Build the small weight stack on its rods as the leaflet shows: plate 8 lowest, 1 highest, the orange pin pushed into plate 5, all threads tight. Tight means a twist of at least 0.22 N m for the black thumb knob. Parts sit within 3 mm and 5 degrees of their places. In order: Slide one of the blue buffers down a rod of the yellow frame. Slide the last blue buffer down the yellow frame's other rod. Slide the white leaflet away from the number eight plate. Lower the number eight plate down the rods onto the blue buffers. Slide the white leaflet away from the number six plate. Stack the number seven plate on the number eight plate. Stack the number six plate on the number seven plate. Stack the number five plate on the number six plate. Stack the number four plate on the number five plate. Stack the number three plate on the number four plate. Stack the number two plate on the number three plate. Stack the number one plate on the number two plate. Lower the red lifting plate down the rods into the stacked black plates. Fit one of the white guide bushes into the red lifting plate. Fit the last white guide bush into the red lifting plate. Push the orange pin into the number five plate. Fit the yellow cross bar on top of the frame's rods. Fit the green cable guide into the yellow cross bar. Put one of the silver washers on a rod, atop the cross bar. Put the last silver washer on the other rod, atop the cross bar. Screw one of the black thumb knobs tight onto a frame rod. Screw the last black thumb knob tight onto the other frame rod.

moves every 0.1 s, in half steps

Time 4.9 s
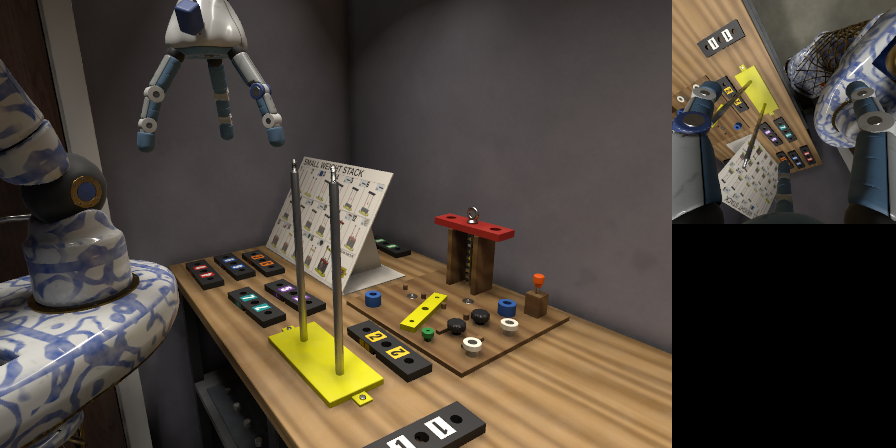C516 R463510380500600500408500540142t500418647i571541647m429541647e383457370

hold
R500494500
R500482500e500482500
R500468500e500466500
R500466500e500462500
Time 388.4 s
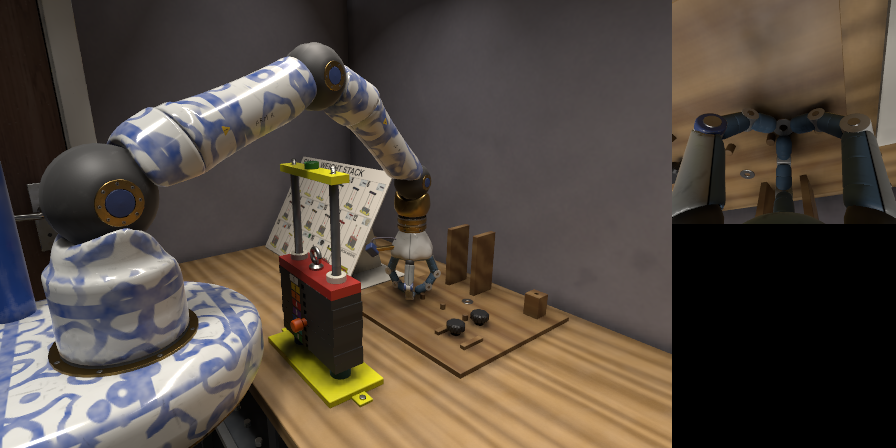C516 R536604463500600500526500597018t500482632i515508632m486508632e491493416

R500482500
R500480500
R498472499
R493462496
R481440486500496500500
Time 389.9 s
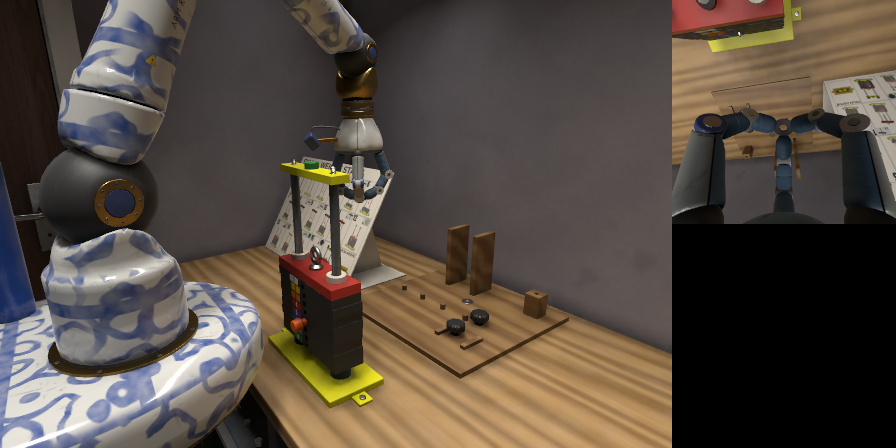C516 R507544441501600501508499600018t500482632i515508632m486508632e459446384

R432400450498490503500
R426406448498488503500
R429416447498490503500
R436430452498490503500
R445448460498492503500
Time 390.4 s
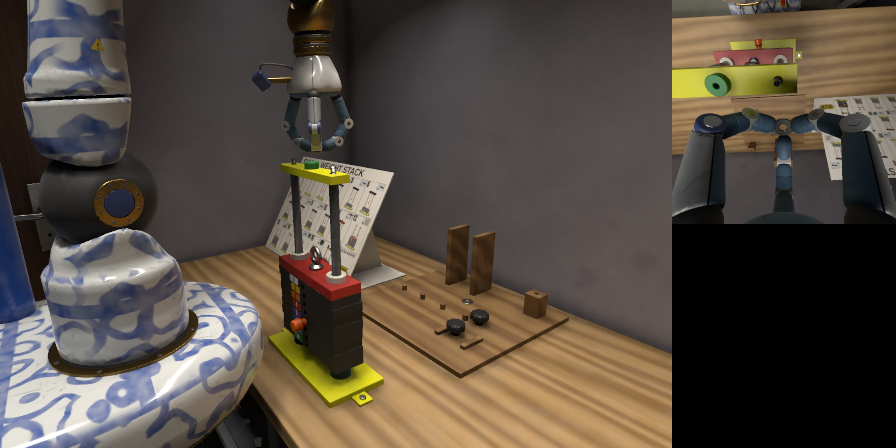C516 R489521427501600501499499600018t500482632i514508632m486508632e439440365

R461468472
R475480483497498501500
hold
R497498498
hold
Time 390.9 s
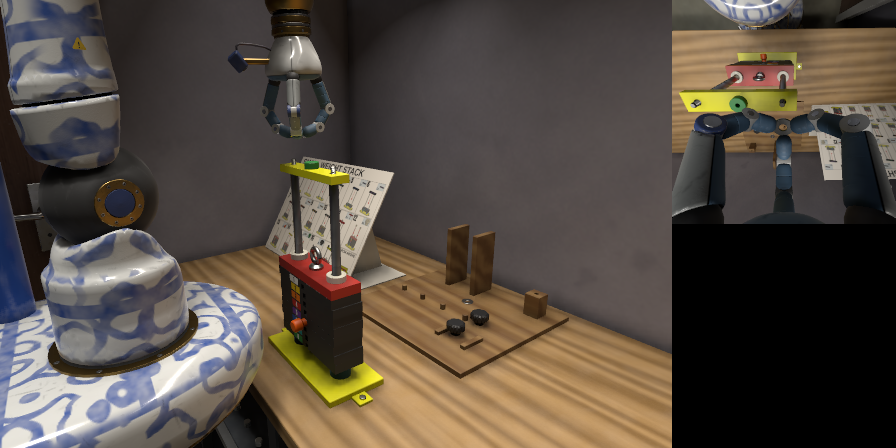C516 R483516423501600500497500600017t500482632i514508632m486508632e433440359

hold
R497510498
R494522494
R491532492
R491534492i498498498m503498497
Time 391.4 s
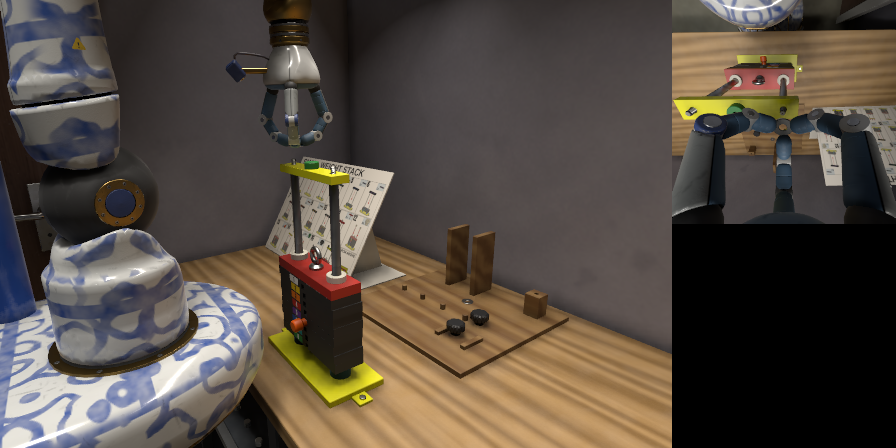C516 R482519422501600500497500600017t500482632i514508632m486508632e433440359

R494528494
R498522496i498498499
R498516499
R500512500
hold
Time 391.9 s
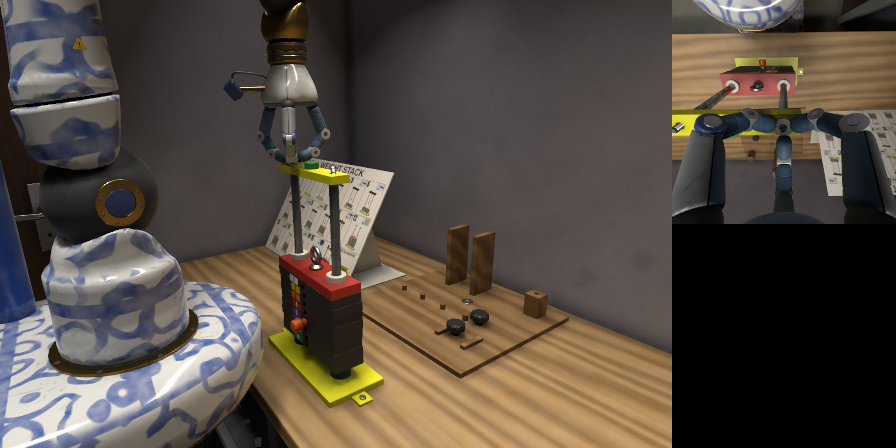C516 R481526421500600500497500600017t500482632i515508632m487508631e433440359

Rm502499499
hold
hold
Rt500501499i499499499m501499499
Rt500499500i500499500m500500499
